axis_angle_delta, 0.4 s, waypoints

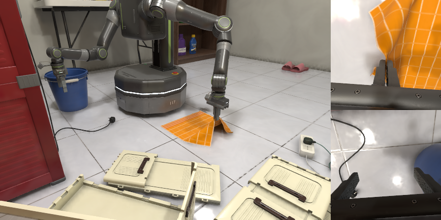R 581 -95 230, 0 0 -100, 0 -100 0, 110. L -6 617 118, -3 1 -100, 0 -100 -1, 3. Camera 820 1244 634, -55 -72 -42, -79 61 -1

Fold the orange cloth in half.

right position: 0.0 0.0 0.0
left position: 0.0 -7.2 3.2; rotation: -0.68 0.43 -0.59 2.4; gripper: 0.0
